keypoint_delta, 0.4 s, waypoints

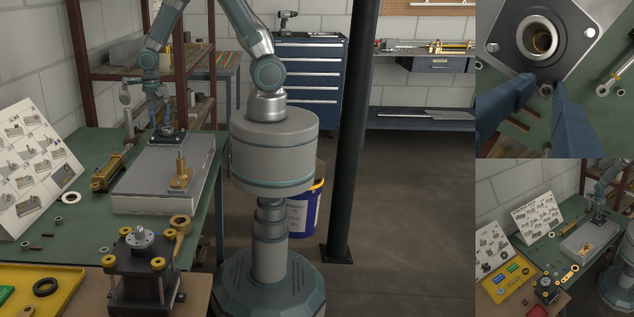R -313 504 1432, 2 100 1, -96 2 -27, 28. Base. Camera 1441, 0 41 91, 100 0 0

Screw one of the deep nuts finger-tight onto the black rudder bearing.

R509500492470500531528499467 B500500500
